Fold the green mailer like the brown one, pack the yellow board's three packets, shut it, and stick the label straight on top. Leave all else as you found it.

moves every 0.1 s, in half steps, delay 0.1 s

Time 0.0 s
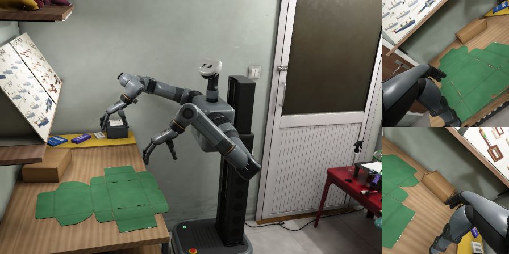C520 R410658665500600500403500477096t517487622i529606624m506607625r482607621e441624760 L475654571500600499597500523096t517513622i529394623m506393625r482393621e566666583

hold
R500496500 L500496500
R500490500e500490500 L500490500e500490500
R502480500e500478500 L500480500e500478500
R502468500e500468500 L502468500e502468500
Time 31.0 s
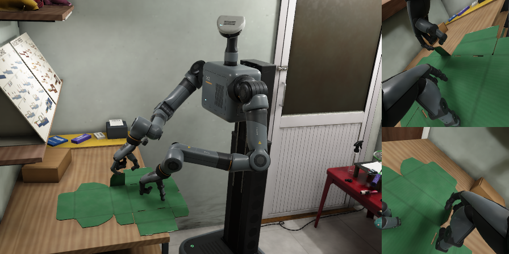C520 R437686599515599504406515470029t517515608i527577610m506544575r487541567e469644693 L465700574499600501595501469060t516509622i528407627m506456575r487460567e575658581

R603508516491484523500 L486498503500536500500t500504500i501488498
R603512518489482523500e523526547 L484500501500538500500i501489497
R603514518489482523500e521520545 L484502501500538500500
R603514518489482523500e524520535 L484500501500536500500i500498499
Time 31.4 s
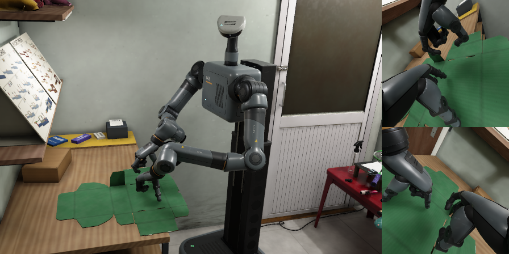C520 R458687603497600496409496458029t517515608i527577609m506544575r487541567e474651704 L461700574500600501583501444069t516512622i529397625m506456575r487460567e568654574

R603514516489482523500e524518529 L484500503500536502500
R601514516489484523500e523516521 L486502503502536500500
R591524515489486521500e521514517 L486504501500534500500
R575540514491486520500e519512513 L486508501500530500500
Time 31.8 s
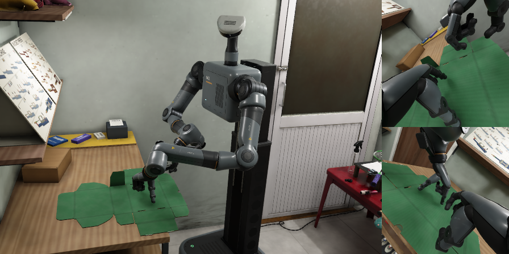C520 R480690606480597486418476449029t517515608i527577609m506544575r487541567e479654711 L458700575500600502565501424068t516513622i529399625m506456575r487460567e560651569

R553564511491488518500e517510511 L490514501500522500500
R532578508491492514500e516508507 L494522502500514500500
R508572502494494508500e510504503 L498530502500508500500
R488556497496496506500e502500498 L500534500
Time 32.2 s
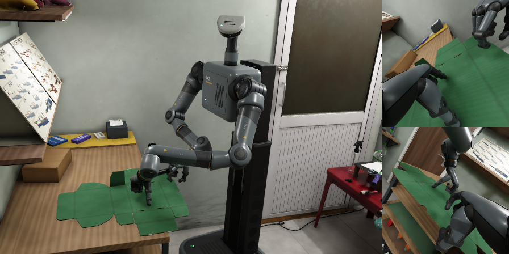C520 R490703608470593478426462445029t517515608i527577609m506544575r487541567e483657713 L456703575500600502553501415070t517514621i529399625m506456575r487460567e553649569

R469530490e490496495 L502536498i500494498
R455506483 Lt499497501
R461486486 Li501493497
R477470491500500500500 Lt499496501i501493497
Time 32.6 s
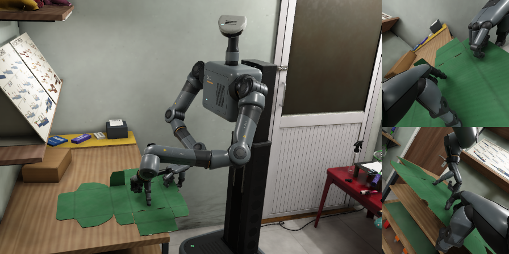C520 R484707606468592476427460445029t517515608i527577609m506544575r487541567e482656712 L456703575500600501553501415071t518515621i529398625m506456575r487460567e551648569

R486460493498500502500 Lt498496501i501493497
R486458493496500504500t500501500 Li501492497
R480458493496500506500e484490499 Lt497495502i501491497
R477460491496500508500
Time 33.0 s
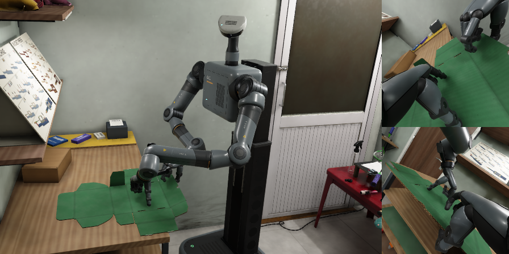C520 R481699605466590474428457445030t518514609i527577609m506544575r487541567e480655713 L456703575500600501553501415072t518515621i529397625m506456575r487460567e551648569

R471464488494500508500
R469466488493500510500t499503498 Lt497493502
R465472486493500512500
R461478486491500512500 Lt497492502i500499500
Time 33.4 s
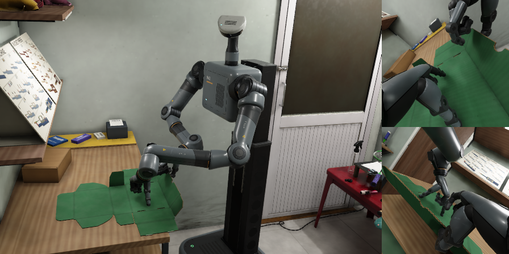C520 R476692604459586469432449448029t518515609i527577609m506544575r487541567e476653714 L456704575501600500553499415075t517515621i529390622m506456575r487460567e551648569

R457484485491500512500t499503498 Lt498492503i500501501
R455490485491500512500e482486495 Li500504502
R453496485489500513500e482486493 Lt501490504i499506502
R453504485489500513500e486488493 Lt502489504i499507503
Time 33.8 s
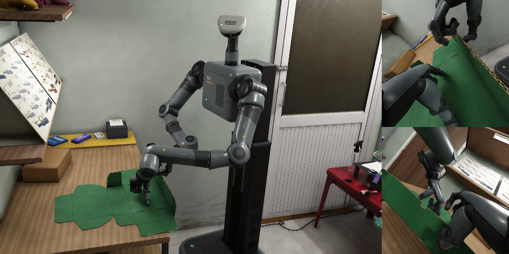C520 R468688601452579463437439452028t517516608i527577609m506544575r487541567e473650713 L455704575500600499553499415077t514516620i530388621m506456575r487460567e551648569

R453514485491500514500 Lt503488504i499508503
R455518487491500512500 Li499508503
R469516490496500508500 Lt504486504i499509503
R484510495t499500499 Lt504486505i499510504
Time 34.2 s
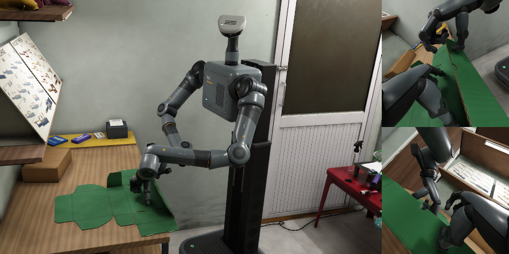C520 R460689599445572458443430457027t518517607i527577609m506544575r487541567e471649712 L455704575500600499553500415077t514517620i530389622m506456575r487460567e551648569

Rt499499500 Lt505485505i499511504
Lt505484505i499513504
R496506500502500496500t499498500 Lt505483505i499513505
R511502517509500486500t499498500 Li499514505
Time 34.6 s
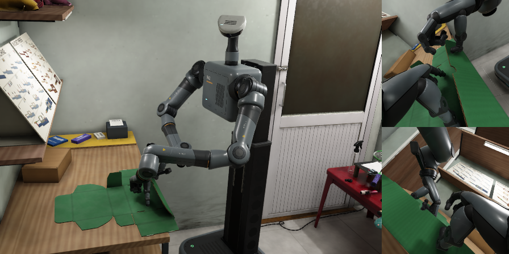C520 R459689599444571458443430457027t517517607i527577609m506544575r487541567e471649711 L455704575500600499552500415076t515516620i529390622m506456575r487460567e551648569

R528500534517502477500 Lt505482505i498514504
R533504548522502473500t499498500e502500540 Lt505482505i498515505
R531512554522504471500e502498542
R524524562520506473500t499499500e505498544 Lt506481505i499513504
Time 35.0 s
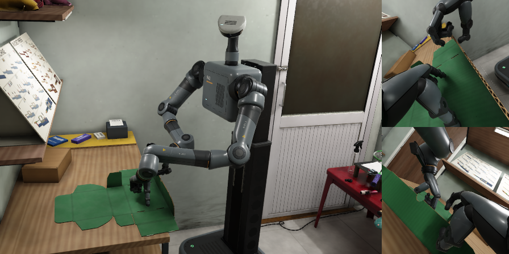C520 R466690608457584468432446450028t517516607i527577609m506544575r487541567e472649718 L455703575500600500552500415074t516516621i529394623m506456575r487460567e551648569

R516530565520506473500 Lt506480506
R504528564519508475500t501500500
R491520560517508477500 Lt506479506
R472510538511506483500
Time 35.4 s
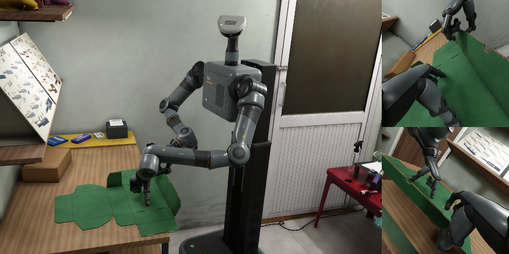C520 R469695622472594482421467448029t517515608i527577609m506544575r487541567e473648728 L455703575500600500552500415074t516515621i529394624m506456575r487460567e551648569

R459500516507504488500e483480515 Lt507478506i499513504
R450492495e478480499
R447490481e479484489
R448494471 Lt507478506
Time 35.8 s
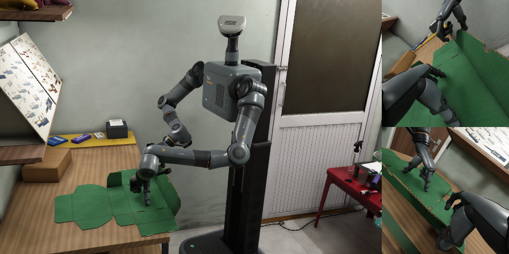C520 R461695626479597486418475448029t517515608i527577609m506544575r487541567e470644733 L455703575500600500552500415073t517515621i529394624m506456575r487460567e551648569

R452496465502500498500 Lt507477505
R463496456504500494500 Li499513504
R475496448507502490500
R491496445509500486500
